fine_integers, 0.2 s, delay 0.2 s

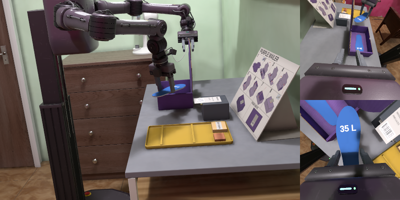R 465 -188 126, 11 14 -98, 79 -61 0, 62. L 587 245 224, -3 -81 -59, -100 2 3, 36. Base. Camera 524 -1803 567, -8 95 -29, 99 6 -9
46471,-18755,12622,-27361,-13539,-2451,6235,58666,24522,22433,16453,-16458,8081,3594,0,0,0

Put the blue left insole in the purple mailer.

47361,-9362,12560,-24869,-17229,-2213,4496,58682,24601,22436,16450,-16461,8089,3594,1,-14,-3
